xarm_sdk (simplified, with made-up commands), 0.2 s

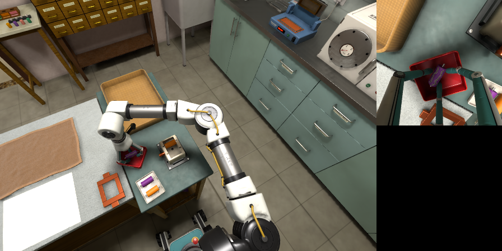R 578 74 20, -1 0 -100, -100 -9 1, 41, tips 0 -27 200, 24 13 200, -23 14 200. Camera 156 -33 894, 45 -22 -87, -44 -90 0
arm.set_servo_cartesian([577.6, 74.0, 20.3, 179.7, 0.0, -85.0])
arm.set_gripper_position(198)
arm.move_thumb(0.0, -26.6, 199.8)
arm.move_index(23.5, 13.5, 199.7)
arm.move_middle(-23.0, 13.7, 199.6)

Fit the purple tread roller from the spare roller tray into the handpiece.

arm.set_servo_cartesian([575.9, 74.4, 35.3, 179.7, 0.0, -85.0])
arm.set_gripper_position(199)
arm.move_thumb(0.0, -27.2, 199.8)
arm.move_index(23.6, 13.7, 199.8)
arm.move_middle(-22.8, 13.6, 199.6)
